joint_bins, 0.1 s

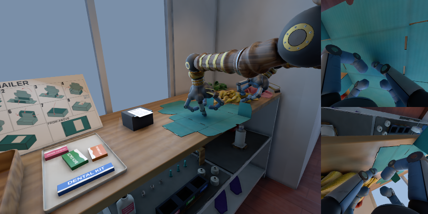R joints 8 1 16 87 38 -83 -83, 604 -283 38, 35 51 -78, 44 65 62, 15, tips 0 -1 179, 34 0 132, 0 34 132, -34 0 132. L joints -9 13 -3 78 17 -85 -42, 624 42 20, 2 -30 -96, -58 78 -25, 14, tips 0 -1 178, 34 0 132, 0 -34 132, -34 0 132. Torso joints 628. Base. Camera 118 631 305, 81 -50 -30, -54 -84 -6

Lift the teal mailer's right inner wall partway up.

127 128 127 124 128 132 127 19 128 128 128 128 128 128 128 128 128 128 128 128 128 128 128 128 128 128 128 44 128 128 128 128 128 128 128 128 128 128 128 128 128 128 128 128
